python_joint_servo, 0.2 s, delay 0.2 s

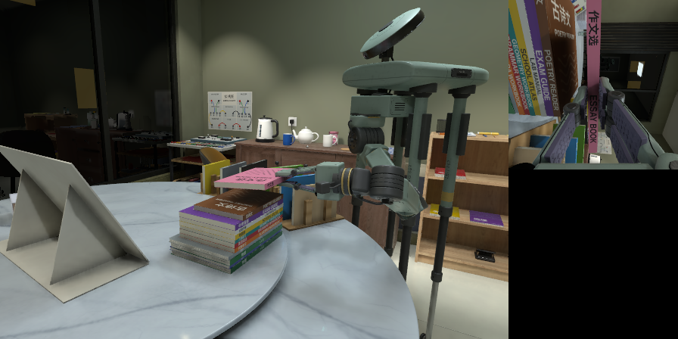R joints -73 61 45 70 54 86 -25, 770 269 185, 54 -84 -8, 4 -7 100, 14. Torso joints 599. Base. Camera 1203 956 379, -44 -88 -21, -90 45 1
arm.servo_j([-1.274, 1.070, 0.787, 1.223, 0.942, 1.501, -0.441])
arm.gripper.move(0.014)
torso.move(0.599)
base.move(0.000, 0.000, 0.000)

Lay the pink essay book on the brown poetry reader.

arm.servo_j([-1.182, 1.069, 0.765, 1.040, 0.908, 1.521, -0.310])
arm.gripper.move(0.000)
